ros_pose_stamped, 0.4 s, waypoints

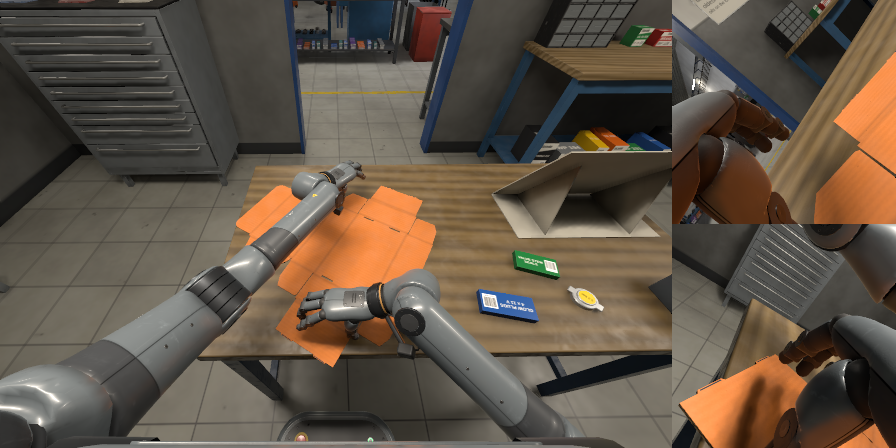R 324 22 828, -4 34 -94, 15 93 33, 96, tips 18 -20 117, 29 101 125, 6 101 125, -17 101 121. L 773 -46 841, 46 -20 -86, -62 62 -48, 90, tips 16 5 124, 28 -100 125, 6 -101 125, -17 -101 121. Base. Head 0 49. Camera 126 0 1391, 66 0 -75, 0 -100 0
right_pose: {position: {x: 0.3241, y: 0.0217, z: 0.8283}, orientation: {x: -0.069, y: -0.982, z: -0.172, w: 0.031}}
right_gripper: {position: 0.0960}
right_thumb: {thumb_x: 0.0178, thumb_y: -0.0198, thumb_z: 0.1172}
right_index: {index_x: 0.0285, index_y: 0.1010, index_z: 0.1250}
right_middle: {middle_x: 0.0056, middle_y: 0.1010, middle_z: 0.1246}
right_ring: {ring_x: -0.0175, ring_y: 0.1015, ring_z: 0.1211}
left_pose: {position: {x: 0.7734, y: -0.0464, z: 0.8412}, orientation: {x: -0.390, y: 0.882, z: -0.194, w: 0.177}}
left_gripper: {position: 0.0896}
left_thumb: {thumb_x: 0.0159, thumb_y: 0.0055, thumb_z: 0.1236}
left_index: {index_x: 0.0285, index_y: -0.1003, index_z: 0.1252}
left_middle: {middle_x: 0.0056, middle_y: -0.1011, middle_z: 0.1249}
left_ring: {ring_x: -0.0174, ring_y: -0.1007, ring_z: 0.1211}
base: {forward: 0.0000, left: 0.0000, turn_left: 0.000}
head: {pan: 0.001, tilt: 0.850}

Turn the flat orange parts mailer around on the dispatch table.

right_pose: {position: {x: 0.3269, y: 0.0904, z: 0.8282}, orientation: {x: -0.047, y: -0.976, z: -0.212, w: 0.007}}
right_gripper: {position: 0.0893}
right_thumb: {thumb_x: 0.0168, thumb_y: -0.0128, thumb_z: 0.1202}
right_index: {index_x: 0.0289, index_y: 0.1009, index_z: 0.1250}
right_middle: {middle_x: 0.0056, middle_y: 0.1009, middle_z: 0.1246}
right_ring: {ring_x: -0.0180, ring_y: 0.1018, ring_z: 0.1211}
left_pose: {position: {x: 0.7633, y: -0.0930, z: 0.8378}, orientation: {x: -0.367, y: 0.887, z: -0.202, w: 0.192}}
left_gripper: {position: 0.0914}
left_thumb: {thumb_x: 0.0201, thumb_y: 0.0067, thumb_z: 0.1244}
left_index: {index_x: 0.0288, index_y: -0.1002, index_z: 0.1252}
left_middle: {middle_x: 0.0056, middle_y: -0.1004, middle_z: 0.1247}
left_ring: {ring_x: -0.0175, ring_y: -0.1005, ring_z: 0.1210}
